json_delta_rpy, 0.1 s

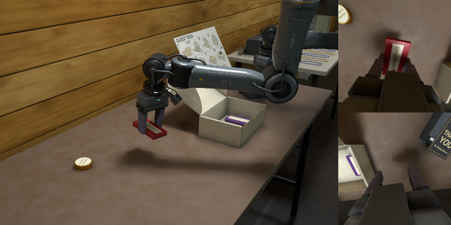R 249 -187 132, 10 0 -99, -1 -100 0, 70. L 421 387 110, 12 0 -99, -26 -96 -3, 57. Base. Camera -185 1243 611, 49 -78 -39, -85 -53 1

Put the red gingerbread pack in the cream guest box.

{"left": {"position": {"x": -13.6, "y": -16.5, "z": 4.2}, "rotation": {"roll": -0.2, "pitch": -0.3, "yaw": 0.9}, "grip": 0.58}}
